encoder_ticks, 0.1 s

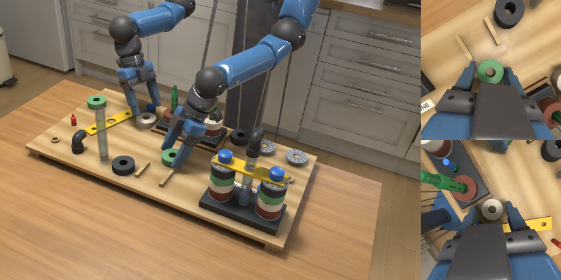R joints 2 -3 103 24 -91 -69, 449 -139 94, 14 40 -91, 94 -34 -1, 65. L joints -20 13 76 9 -66 -22, 564 9 56, 32 -27 -91, -64 -77 0, 65. Torso joints 730. Base. Camera 1306 383 741, -75 -27 -60, -40 91 8
2071,2014,3215,2318,1007,1258,65,1826,2200,2912,2154,1298,1792,65,730,0,0,2048

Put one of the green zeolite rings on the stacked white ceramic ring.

2071,2014,3215,2318,1007,1258,65,1825,2199,2912,2154,1299,1793,50,730,0,0,2048
